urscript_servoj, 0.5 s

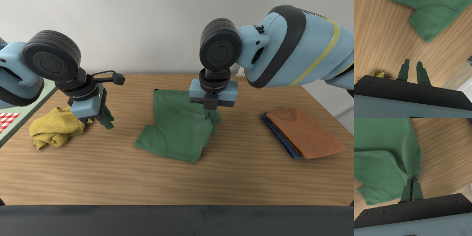R joints 132 27 -89 108 99 -100 98, 455 -104 929, 0 -13 -99, -29 -95 13, 4. L joints 128 53 -86 121 98 -94 -7, 442 222 914, 0 -3 -100, -97 -25 1, 20. Torso joints 332. Base. Head 0 52. Camera 214 0 1225, 62 0 -79, 0 -100 0
servoj([2.3034, 0.4707, -1.5536, 1.8921, 1.7306, -1.7425, 1.7143]) # right
rq_move(245) # right
servoj([2.2253, 0.9237, -1.4941, 2.1045, 1.7050, -1.6480, -0.1232]) # left
rq_move(208) # left
set_torso([0.332])
set_base([0.000, 0.000, 0.0000])
set_head([0.0014, 0.9059])

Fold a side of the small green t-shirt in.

servoj([2.3273, 0.2484, -1.6960, 1.7461, 1.7114, -1.7459, 1.7060]) # right
rq_move(242) # right
servoj([2.2106, 0.9768, -1.4743, 2.1120, 1.7233, -1.6141, -0.1661]) # left
set_head([0.0039, 0.9057])
